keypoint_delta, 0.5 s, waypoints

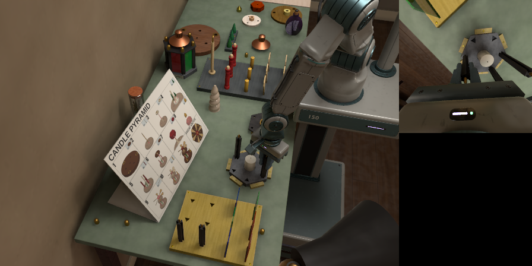R 207 1053 776, 0 100 0, -72 0 69, 16. Base. Camera 1145, 0 76 65, 100 0 0

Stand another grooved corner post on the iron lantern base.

R500500500511501489488501511 B500500500
